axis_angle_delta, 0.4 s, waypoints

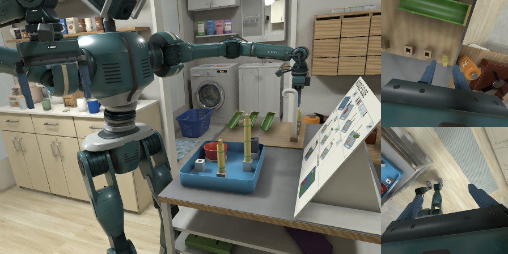R 369 -299 318, 0 0 -100, 0 -100 0, 110. L 386 655 111, -2 0 -100, -44 90 0, 40. Base. Camera 1027 -459 423, -75 59 -31, 64 77 -8

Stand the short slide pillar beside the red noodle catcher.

right position: 0.0 0.0 0.1
left position: 0.2 0.5 -0.4; rotation: 0.56 -0.77 0.31 0.7
